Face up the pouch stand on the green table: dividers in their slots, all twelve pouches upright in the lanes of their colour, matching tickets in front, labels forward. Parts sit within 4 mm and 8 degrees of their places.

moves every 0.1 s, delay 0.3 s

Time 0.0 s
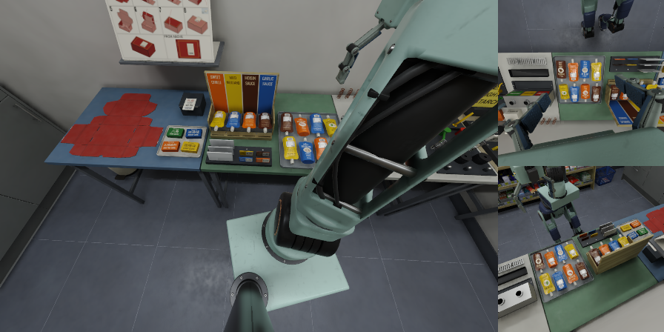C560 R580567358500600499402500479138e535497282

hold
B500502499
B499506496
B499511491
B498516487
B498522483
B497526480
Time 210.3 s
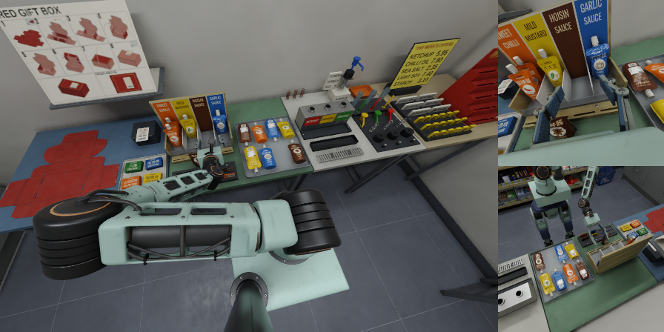C560 R455657375479542588597499524083e443563259

R487499482495499499500
R493500491497499499500
R497500496498499500500
R499500499
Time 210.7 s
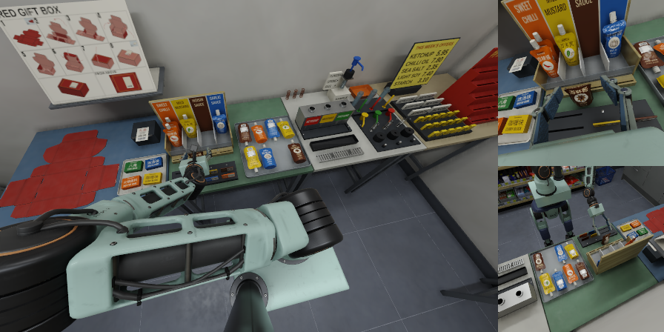C560 R444656358478556580596498527088e450548248

hold
hold
R499507504
R499514508
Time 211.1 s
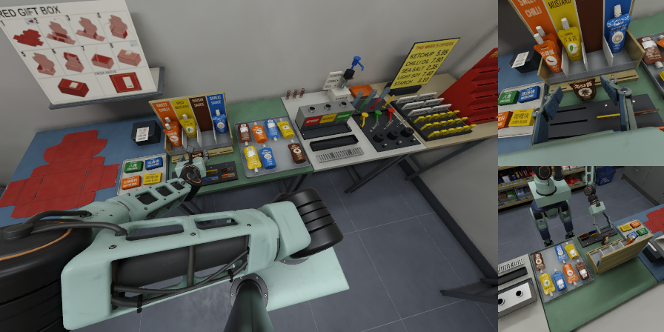C560 R442656355478559578596499528088e452545247

R498523511
R497528513
R498528511
R499524508500499500500
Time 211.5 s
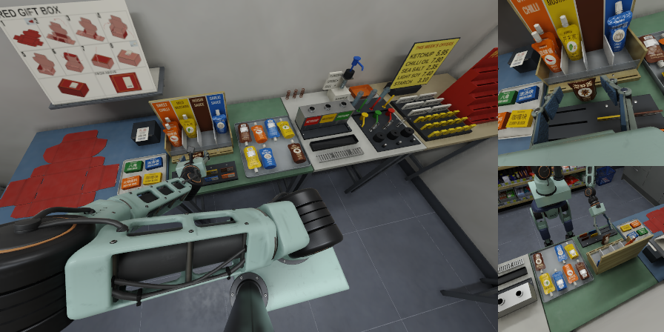C560 R442660357478559578596499528088e450548249

R499516504
R499510503500500500461
R500505501e499502507
Re500498505
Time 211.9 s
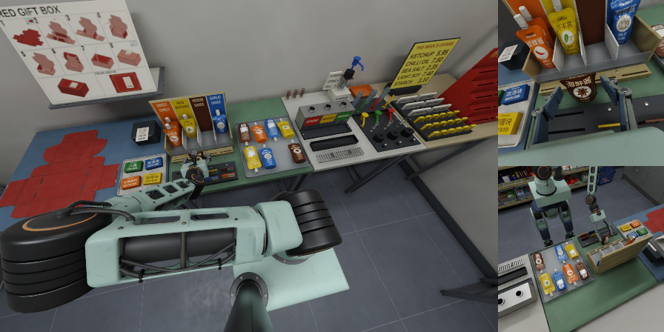C560 R441671361477559578596499529088e444560255

hold
hold
hold
R500499501
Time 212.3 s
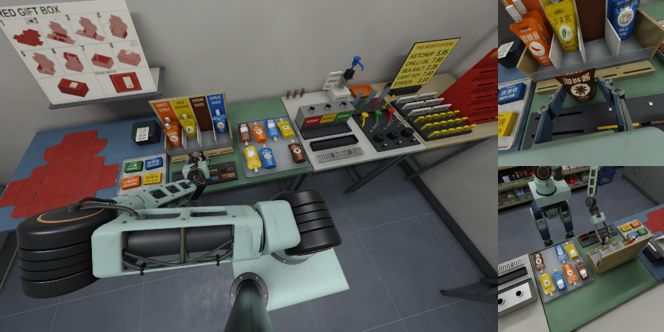C560 R441674362478558578596499529067e443562257

R500496501499500500500
R502492501498500500500
R508485502496501499500
R514480503493501498500
